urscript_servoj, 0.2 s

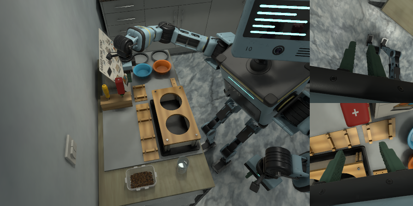R joints 133 50 -89 70 -84 106 -138, 578 -406 1083, 0 1 -100, -35 -94 -1, 65. L joints 153 68 -109 119 109 -96 50, 411 335 1052, 0 0 -100, 0 -100 0, 22. Torso joints 403. Base. Camera 834 319 1858, -29 -51 -81, -86 52 -2
servoj([2.3281, 0.8669, -1.5570, 1.2216, -1.4630, 1.8490, -2.4123]) # right
rq_move(105) # right
servoj([2.6722, 1.1841, -1.9073, 2.0753, 1.8941, -1.6801, 0.8739]) # left
rq_move(205) # left
set_torso([0.403])
set_base([0.000, 0.000, 0.0000])

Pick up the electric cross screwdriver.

servoj([2.3091, 0.8681, -1.5607, 1.2226, -1.4773, 1.8249, -2.4175]) # right
servoj([2.6725, 1.1850, -1.9071, 2.0754, 1.8946, -1.6801, 0.8735]) # left
